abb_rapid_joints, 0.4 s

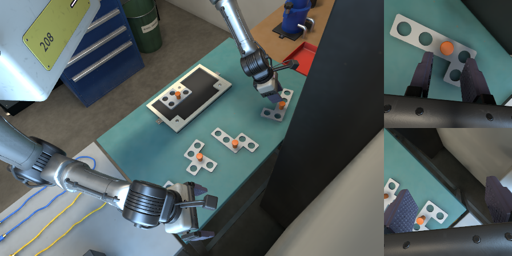R joints -21 -9 11 125 13 -72 149, 346 -233 209, 56 15 -82, 26 -97 0, 94. L joints 52 34 -104 71 21 -33 -98, 556 251 89, 53 -4 -85, -7 -100 0, 40. Torso joints 630. Base. Camera 420 -378 820, -18 52 -83, 98 14 -12
T_ROB_R: MoveAbsJ [-21.1,-9.4,11.0,124.9,12.9,-71.8,149.3], vmax, fine, tool0;
T_ROB_R: g_MoveTo 94.0;
T_ROB_L: MoveAbsJ [52.2,34.3,-104.3,71.3,21.1,-33.2,-98.5], vmax, fine, tool0;
T_ROB_L: g_MoveTo 39.7;
Set_torso [630.0];
Set_base [0.0,0.0,0.0];

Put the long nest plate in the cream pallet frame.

T_ROB_R: MoveAbsJ [-21.1,-9.3,11.0,124.9,13.0,-71.9,149.3], vmax, fine, tool0;
T_ROB_L: MoveAbsJ [52.6,28.3,-104.0,60.0,26.5,-31.4,-99.4], vmax, fine, tool0;
Set_base [0.1,0.0,0.0];
